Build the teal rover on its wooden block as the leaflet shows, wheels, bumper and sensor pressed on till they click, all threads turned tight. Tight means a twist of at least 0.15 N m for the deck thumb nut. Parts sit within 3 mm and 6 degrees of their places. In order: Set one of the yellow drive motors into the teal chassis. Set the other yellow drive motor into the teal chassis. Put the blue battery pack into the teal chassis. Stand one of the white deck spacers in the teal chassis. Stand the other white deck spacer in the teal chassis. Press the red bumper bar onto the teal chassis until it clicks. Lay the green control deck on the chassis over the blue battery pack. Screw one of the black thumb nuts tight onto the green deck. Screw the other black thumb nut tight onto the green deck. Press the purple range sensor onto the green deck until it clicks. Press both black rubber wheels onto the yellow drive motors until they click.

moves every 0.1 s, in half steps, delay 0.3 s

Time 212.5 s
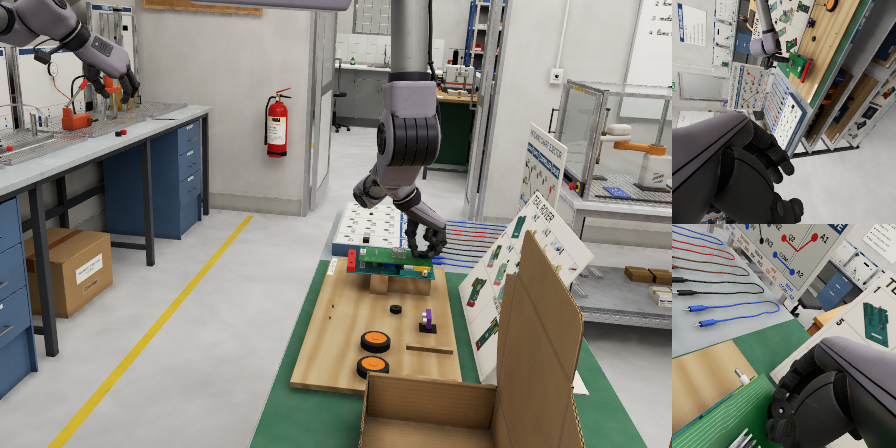C518 R556620574499600501600501509017t516530624i522563625m505562624r488543555l472540551e528540498 L378539577490576564401489498024t515473624i522434625m505433625r489460566l473462559e334485475

R502500503497592500500
R502500503497594500500
R501500502498592501500
R503500500498588501500t503519494i499489496m500492497
R503500500498556501500t501507498i500496499m500497499
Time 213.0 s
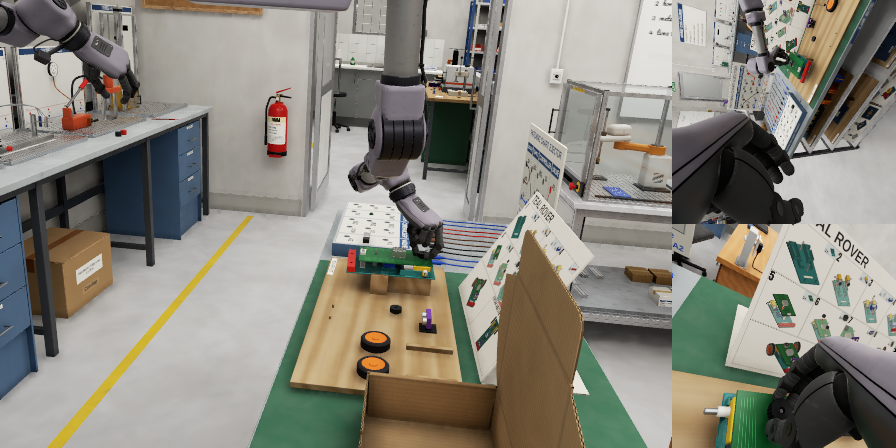C518 R556620574500600501574501433017t515530624i522563625m505562624r488543555l472540551e529540518 L378539577490576564401489498024t515473624i522434625m505433625r489460566l473462559e334485475

R501498502497520500500t500499500i500501500m500501500
R500494500500488500500
R500490500500468500500t501500500i500501500
R500490500500438500500t500499500m500500499
R498494501500408500500t500498500i500502500m500502500
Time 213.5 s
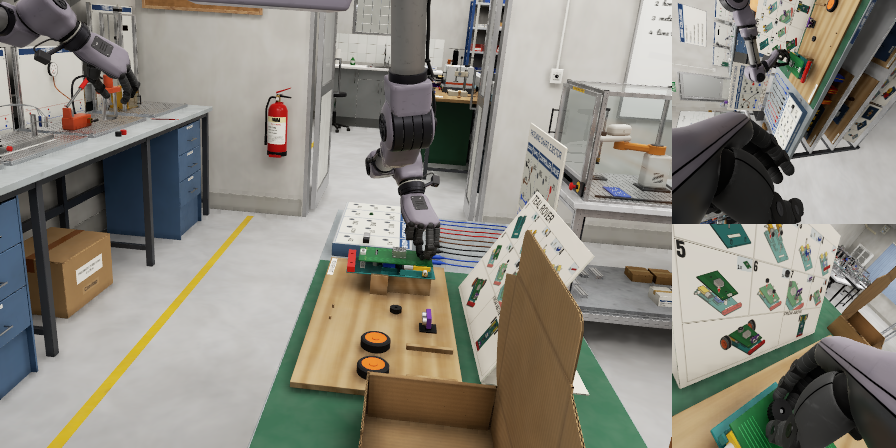C518 R556620574500600500535500406021t515529624i522565626m505564625r488543555l472540551e533539525 L378539577490577564401489499024t515473624i522434625m505433625r489460566l473462559e334485475

R497498500500392500500t500497500i500503500m500503500
R499500498500390500500m500503500
R500500500502390499500i500502500r500498504l500498503
R500500500502390499500r500499505l500499504
R499500498502388499500m500500501r500499505l500499505
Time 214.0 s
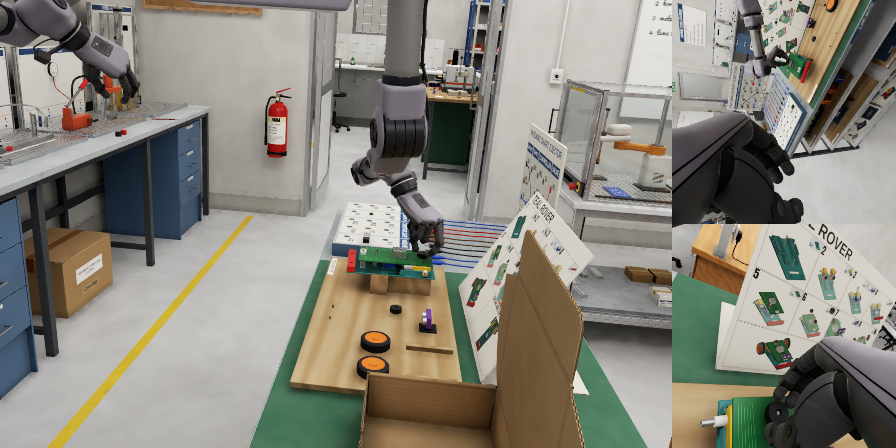C518 R556618574499600500583501444025t515526624i522567626m505566625r488543555l472540551e528541513 L378539577490577564401489499024t515473624i522434625m505433625r489460566l473462559e334485475

R499500498503388500500r500499506l500499505
R500500497503386500500l500499504
R500500497503390500500r500499504l500499503
R499500498501392502500
R500498500502398503500
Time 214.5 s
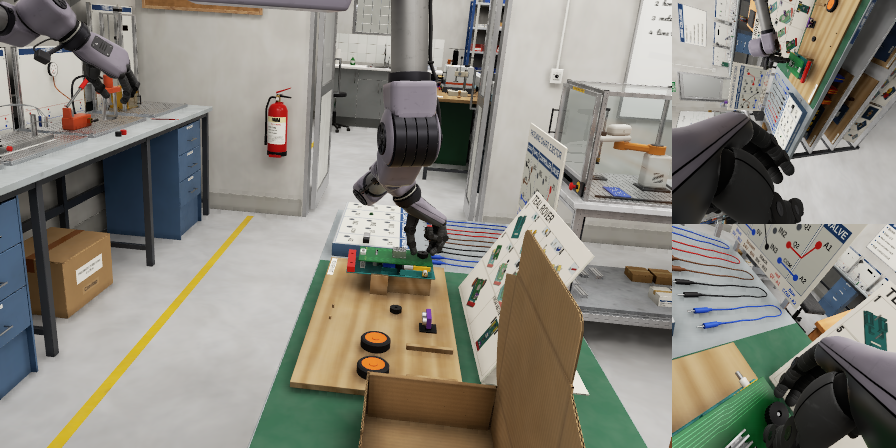C518 R556618574500600499588500548028t515525624i522569626m505568625r489541563l473538557e534537486 L378539577491577564401489499024t515473624i522434625m505433625r489460566l473462559e334485475

R501498502502404503500
R502500499501414502500
R502500499501418502500
R502500499500418503500
R503502500500418503500
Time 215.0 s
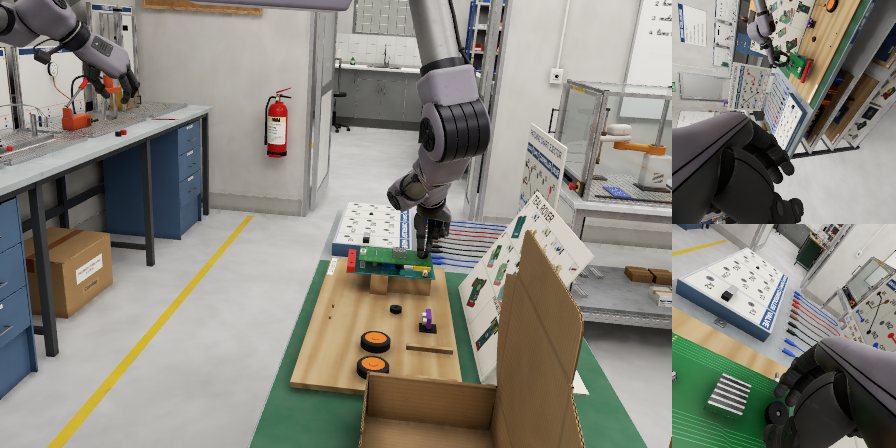C518 R555618574501600499515501599028t515525624i522569626m505568625r489540566l473538559e551531479 L378539577491577564401489499024t515473624i522434625m505433625r489460566l473462559e334485475

R500502503500424503500
R498506501500440503500
R498506501500460503500
R499504498500482503500
R501502502498494501500
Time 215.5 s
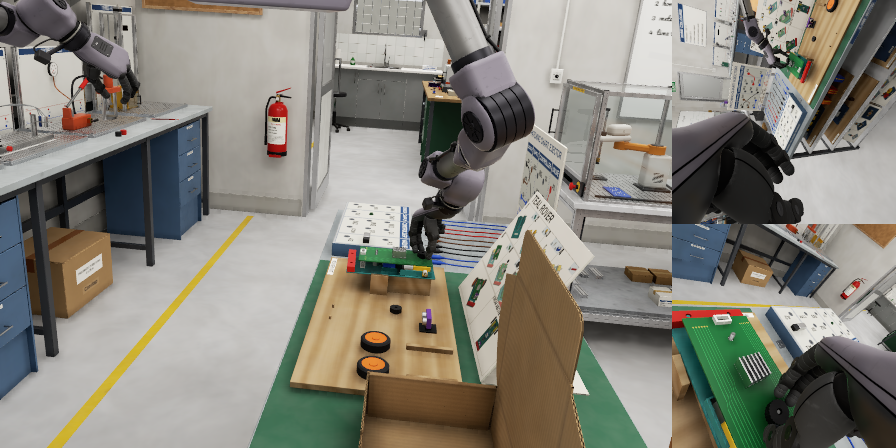C518 R556619574501600500448501585028t515525624i522569626m505568625r489540566l473538559e567526488 L378539577490577564401489499024t515473624i522434625m505433625r489460566l473462559e334485475

hold
R500500500t500503500i500496500m500497500
Rt500505500i499494500m500495500
Rt500505500i499494500m500495500
Rt500505500m500494500
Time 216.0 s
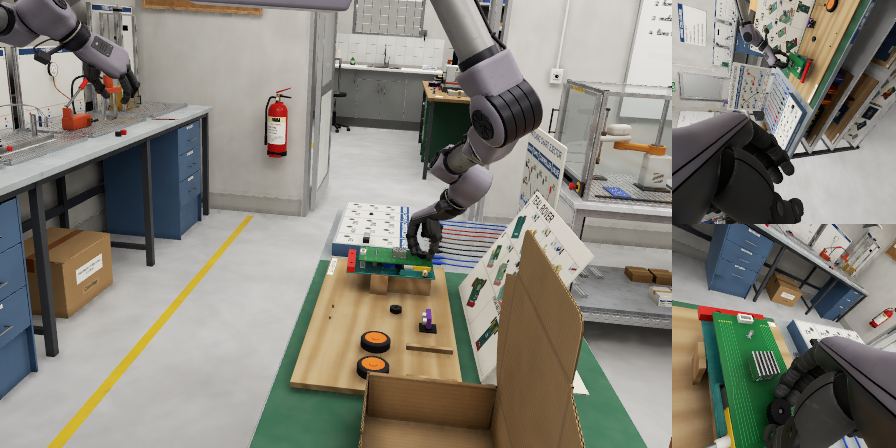C518 R556620574500600500437500578028t515525624i522568626m505568625r489540566l473538559e568526490 L378539577490576564401489499024t515473624i522434625m505433625r489460566l473462559e334485475

Rt500506499i500496499m500497499
R500502500t501515495i499492497m500494497r500500498l500500498
Rt502523492i499488496m500490495r500500497
Rt503524491i499487496m500489495r500500497l500500497
Rt503524491i499486496m500489495r500500497
Rr500500497l500500498
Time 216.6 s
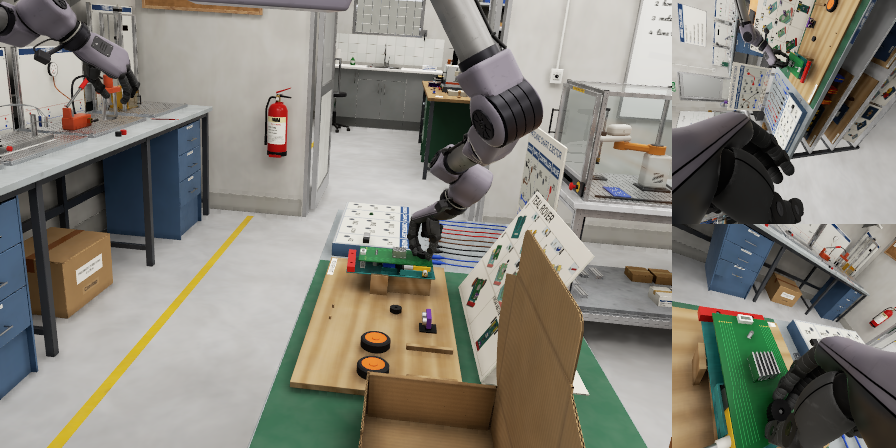C518 R556620574500600500438500578018t515530624i522563625m505563625r489540565l473538558e568526490 L378539577490577564401489499024t515473624i522434625m505433625r489460566l473462559e334485475

Rr500500497l500500498
Rr500501497l500500498
hold
R500500500500506500500r500501498l500501498
R500500500500522500500
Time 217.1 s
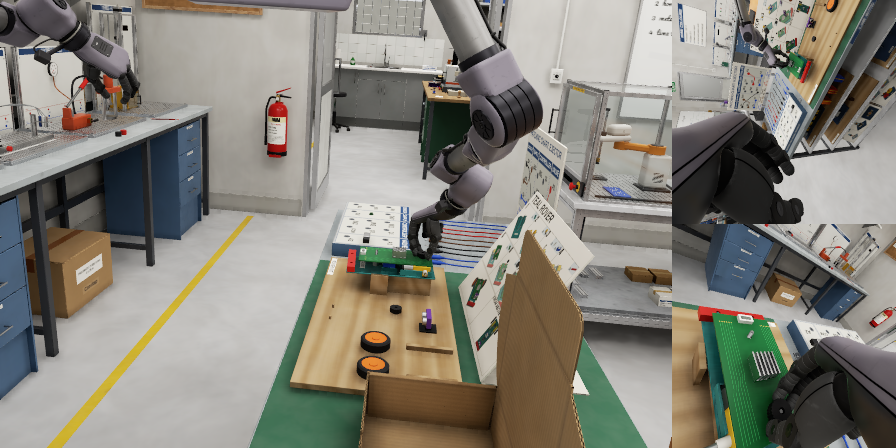C518 R556620574500600500438500578018t515530624i522563626m505562625r489540560l473538555e568526490 L378539577490577564401489499024t515473624i522434625m505433625r489460566l473462559e334485475

R498500501500540500500r500501498l500501498
R498500501502548499500
R498500501502542499500
R498500501502524499500r500501499l500501499
hold
